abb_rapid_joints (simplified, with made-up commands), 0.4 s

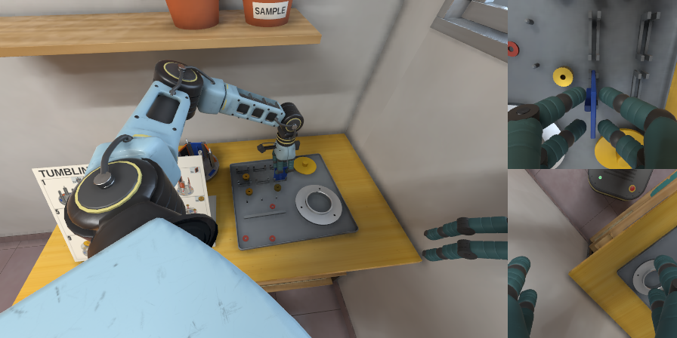R joints -46 147 65 111 -56 80 139, 402 -98 1161, 0 0 -100, -29 96 0, 112, tips 19 -66 131, 19 66 131, -19 66 131, -19 -66 131. L joints 93 59 -118 87 -87 64 86, 492 358 902, 0 0 -100, 52 85 0, 11, tips 19 14 131, 19 -14 131, -19 -14 131, -19 13 131. Torso joints 772. Base. Head 49 50. Camera 104 60 1468, 42 49 -77, 76 -65 0
T_ROB_R: MoveAbsJ [-46.3,146.6,64.6,110.7,-56.1,80.1,138.9], v10, fine, tool0;
T_ROB_R: g_MoveTo 111.7;
T_ROB_R: Set_thumb [18.6,-65.9,131.2];
T_ROB_R: Set_index [18.6,65.7,131.2];
T_ROB_R: Set_middle [-18.6,65.7,131.2];
T_ROB_R: Set_ring [-18.6,-65.7,131.2];
T_ROB_L: MoveAbsJ [92.8,59.1,-118.3,87.3,-87.0,64.0,85.8], v10, fine, tool0;
T_ROB_L: g_MoveTo 11.0;
T_ROB_L: Set_thumb [18.7,13.6,130.7];
T_ROB_L: Set_index [18.6,-13.5,130.8];
T_ROB_L: Set_middle [-18.6,-13.7,131.2];
T_ROB_L: Set_ring [-18.6,13.4,131.1];
Set_torso [772.1];
Set_base [0.0,0.0,0.0];
Set_head [49.4,49.9];

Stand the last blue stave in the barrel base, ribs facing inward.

T_ROB_L: MoveAbsJ [94.5,59.0,-120.0,87.5,-86.1,63.7,85.7], v20, fine, tool0;
T_ROB_L: g_MoveTo 0.0;
T_ROB_L: Set_thumb [18.7,7.2,130.7];
T_ROB_L: Set_index [18.6,-7.2,130.8];
T_ROB_L: Set_middle [-18.6,-5.8,131.2];
T_ROB_L: Set_ring [-18.6,5.6,131.1];
Set_head [49.3,49.9];
